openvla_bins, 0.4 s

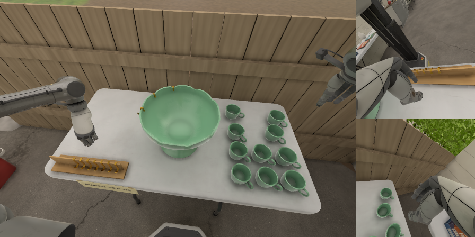R 493 -65 545, -1 62 78, 84 -41 34, 34, tips 14 25 134, 25 76 136, 6 76 136, -11 77 131. L -382 86 695, -13 52 84, -40 -80 44, 16, tips 15 -28 134, 16 -74 136, 7 -47 80, -11 -43 71. Base. Head 7 50. Camera 727, 0 -64 -77

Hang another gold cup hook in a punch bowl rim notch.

128 128 128 128 128 128 85 128 128 128 128 128 128 128 128 128 128 128 128 93 166 119 107 183 176 40 128 128 128 128 128 128 128 128 128 128 128 128 128 128 128 128 128
